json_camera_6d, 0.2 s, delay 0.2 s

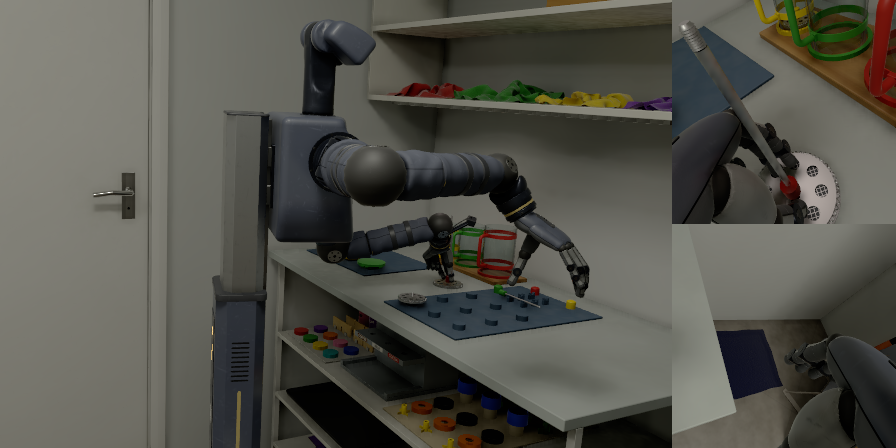R 382 109 1279, -6 98 18, 95 11 -28, 96, tips 15 -12 123, 21 106 124, 4 106 125, -13 107 122, -28 104 102. L 344 159 2149, 29 92 25, 22 19 -96, 29, tips 15 -25 125, 24 -69 125, 6 -69 126, -10 -41 66, -22 -39 60. Base. Camera 565, 5 -98 -19
{"right": {"position": [0.382, 0.109, 1.279], "rotation": [0.293, -0.159, 0.943, 0.954, 0.108, -0.279], "gripper": 0.096, "thumb": [0.015, -0.012, 0.123], "index": [0.021, 0.106, 0.124], "middle": [0.004, 0.106, 0.125], "ring": [-0.013, 0.107, 0.122], "little": [-0.028, 0.104, 0.102]}, "left": {"position": [0.344, 0.159, 2.149], "rotation": [0.932, -0.333, 0.144, 0.217, 0.193, -0.957], "gripper": 0.029, "thumb": [0.015, -0.025, 0.125], "index": [0.024, -0.069, 0.125], "middle": [0.006, -0.069, 0.126], "ring": [-0.010, -0.041, 0.066], "little": [-0.022, -0.039, 0.060]}, "base": [0.000, 0.000, 0.000]}

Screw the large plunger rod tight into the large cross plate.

{"right": {"position": [0.382, 0.110, 1.278], "rotation": [0.294, -0.159, 0.943, 0.954, 0.108, -0.279], "gripper": 0.096, "thumb": [0.015, -0.012, 0.123], "index": [0.021, 0.106, 0.124], "middle": [0.004, 0.106, 0.125], "ring": [-0.013, 0.107, 0.122], "little": [-0.028, 0.104, 0.102]}, "left": {"position": [0.344, 0.159, 2.149], "rotation": [0.933, -0.330, 0.143, 0.215, 0.193, -0.957], "gripper": 0.010, "thumb": [0.016, -0.038, 0.123], "index": [0.023, -0.062, 0.124], "middle": [0.006, -0.060, 0.124], "ring": [-0.010, -0.041, 0.065], "little": [-0.021, -0.039, 0.059]}, "base": [0.000, 0.000, 0.000]}
